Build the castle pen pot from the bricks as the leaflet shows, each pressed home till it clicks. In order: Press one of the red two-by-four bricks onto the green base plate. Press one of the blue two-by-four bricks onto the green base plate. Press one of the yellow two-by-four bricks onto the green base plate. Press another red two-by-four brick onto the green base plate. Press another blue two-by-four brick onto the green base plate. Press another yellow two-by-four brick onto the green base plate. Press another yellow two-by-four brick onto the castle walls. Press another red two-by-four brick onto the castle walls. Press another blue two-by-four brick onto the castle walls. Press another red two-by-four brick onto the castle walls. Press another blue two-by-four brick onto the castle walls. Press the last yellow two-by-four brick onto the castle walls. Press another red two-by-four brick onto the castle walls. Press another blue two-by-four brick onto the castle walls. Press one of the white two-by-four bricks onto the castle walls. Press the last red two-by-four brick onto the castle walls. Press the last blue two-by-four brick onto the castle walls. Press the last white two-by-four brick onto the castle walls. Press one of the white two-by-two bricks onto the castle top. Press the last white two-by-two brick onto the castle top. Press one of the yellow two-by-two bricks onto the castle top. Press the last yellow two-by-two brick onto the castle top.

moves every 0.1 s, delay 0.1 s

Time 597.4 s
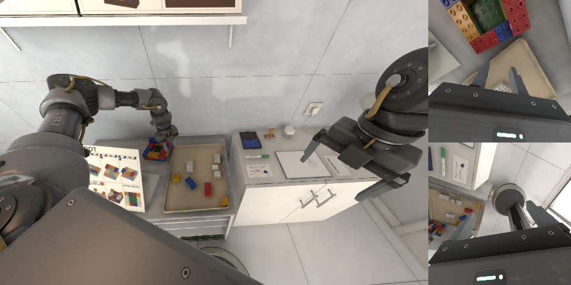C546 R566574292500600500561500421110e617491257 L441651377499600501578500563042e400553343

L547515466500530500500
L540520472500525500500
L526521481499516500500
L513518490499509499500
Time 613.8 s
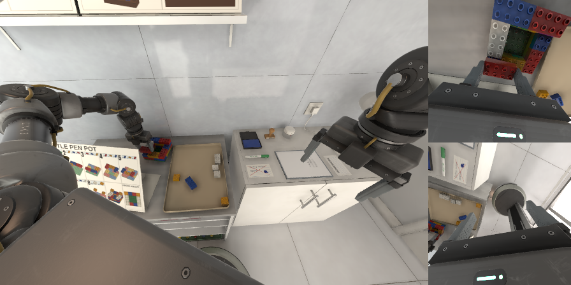C546 R566574292500600500561500421110e617490257 L404654376500600500599500487062e380553329

L500511501
L500508500
L500505500
hold
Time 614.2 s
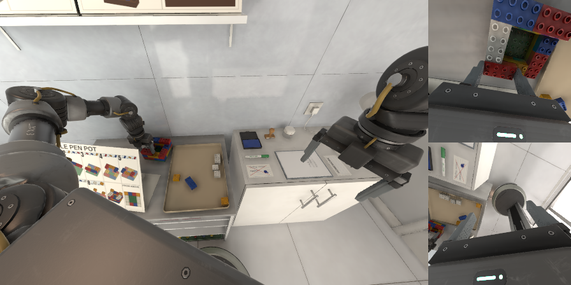C546 R566574292500600500561500421110e617490257 L404658377500600500599500487062e381556330

hold
hold
L500508500
L500513500
L500514500
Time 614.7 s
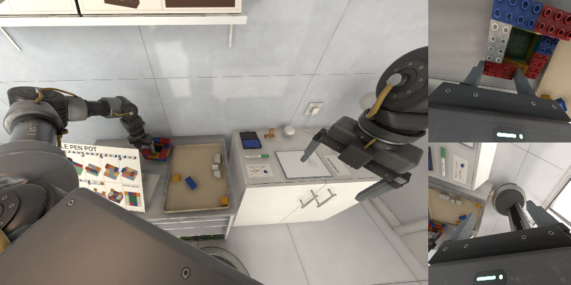C546 R566574292500600500561500421110e617490257 L404659378500600500599500487062e381556331

hold
L500507500
L500502500
L500500500
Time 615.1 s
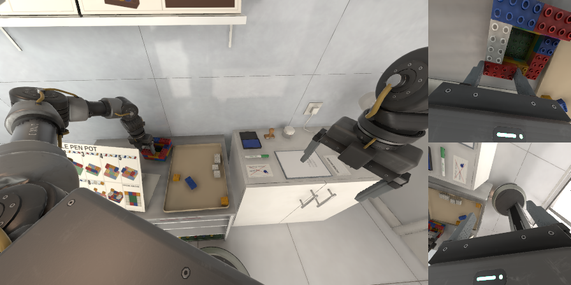C546 R566574292500600500561500421110e617490257 L404659377500600500599500487062e381556331

hold
hold
hold
L500500499500500500512
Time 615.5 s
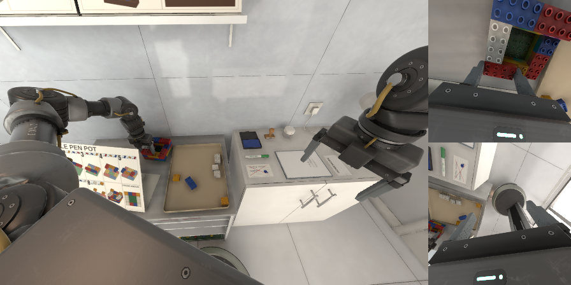C546 R566574292500600500561500421110e617490257 L404659377500600500599500487062e381556331

hold
hold
L500500500
L500498500
L500489500
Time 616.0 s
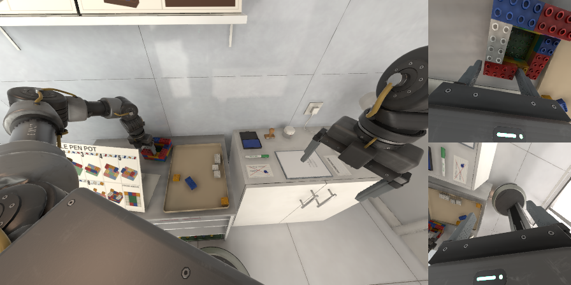C546 R566574292500600500561500421110e617490257 L404659377500600500599500487074e381556330

L501481500
L507481499500498500500
L516486497500495500468
L533492494500490500500
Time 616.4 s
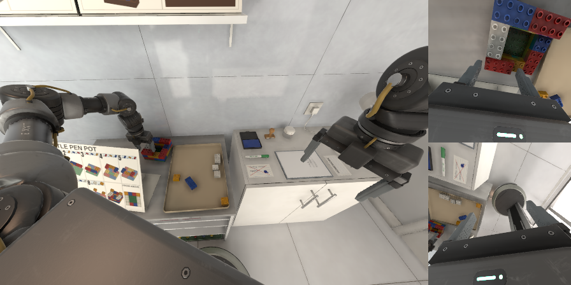C546 R566574292500600500561500421110e617490257 L405653377500600500599500489074e380554329

L549497491500486500500
L556500485499483500500e522499517
L557501480499482500500e525498517
L555500474500482500500
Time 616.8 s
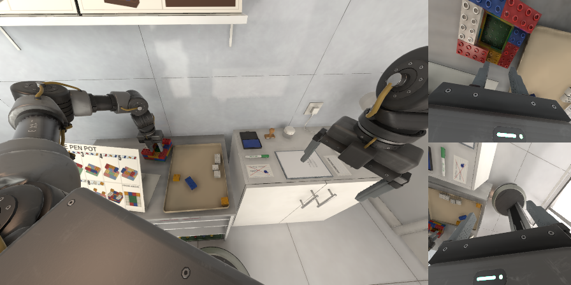C546 R566574292500600500561500421110e617490257 L424651373500600500600500508042e386553334

L552500468500482500500
L548499463500481499500
L545500459500481499500
L541504456499482500500
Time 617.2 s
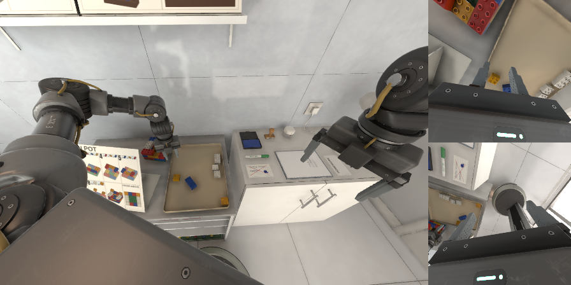C546 R566574292500600500561500421110e617490257 L447651360500600501594500534042e396555341

L539508455499482500500e534508515
L534514459500484500500
L529520465500486500500
L520521477499490499500
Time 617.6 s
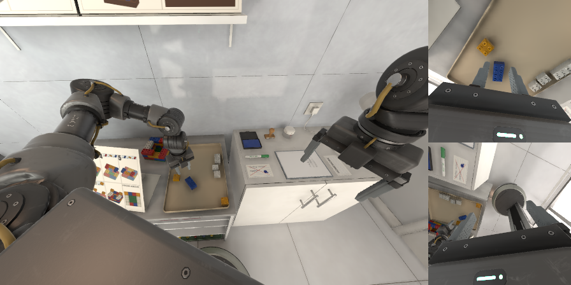C546 R566574292500600500561500421110e617490257 L463654342500600501582500557042e410559347

L511518488499495499500
L504512496500498500500
L500506499
L500502500
